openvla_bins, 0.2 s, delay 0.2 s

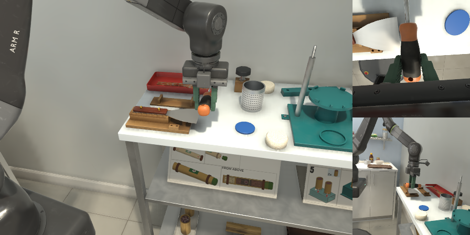R 79 -33 720, 5 82 58, 98 8 -20, 32. Base. Camera 492, -5 -82 -58

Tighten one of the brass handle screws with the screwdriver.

114 129 122 128 128 128 52 128 128 128
